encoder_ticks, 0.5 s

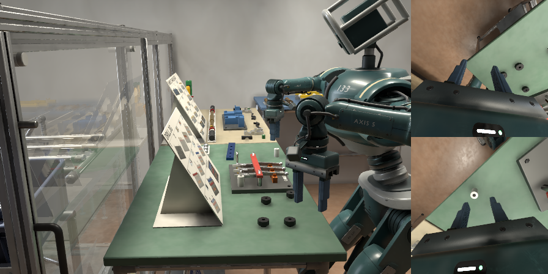R joints 94 102 -92 139 -88 92 -117, 257 -372 94, 0 1 -100, 45 89 1, 46. L joints 82 97 -72 128 97 -97 -111, 297 402 133, 0 0 -100, 62 -79 0, 56. Torso joints 369. Base. Camera 505 1224 493, 3 -97 -24, -100 -2 -4
3120,3208,1004,3624,1042,3096,720,46,2976,3152,1229,3501,3146,945,791,56,369,0,0,2048

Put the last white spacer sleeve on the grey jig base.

3089,3249,975,3633,993,3053,617,46,2976,3152,1229,3501,3146,945,791,56,369,0,0,2048
